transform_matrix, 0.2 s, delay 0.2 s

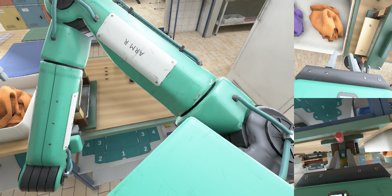R 498 -43 70, 75 -44 -50, 51 86 0, 23. L 706 48 239, 1 -1 -100, -51 -86 0, 34. Base. Head -44 47. Camera 114 -54 534, 49 -47 -74, -69 -72 0
right matrix: -0.433 0.505 0.746 0.498 0.254 0.863 -0.437 -0.043 -0.865 0.000 -0.502 0.070; gripper: 0.023
left matrix: 0.858 -0.513 0.010 0.706 -0.513 -0.858 -0.005 0.048 0.011 -0.001 -1.000 0.239; gripper: 0.034
base: 0.000 0.000 0.000
head: -0.761 0.823

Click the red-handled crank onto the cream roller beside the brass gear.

right matrix: -0.431 0.505 0.748 0.503 0.253 0.863 -0.437 -0.045 -0.866 0.000 -0.500 0.070; gripper: 0.000
left matrix: 0.858 -0.513 0.010 0.706 -0.513 -0.858 -0.006 0.048 0.011 0.000 -1.000 0.239
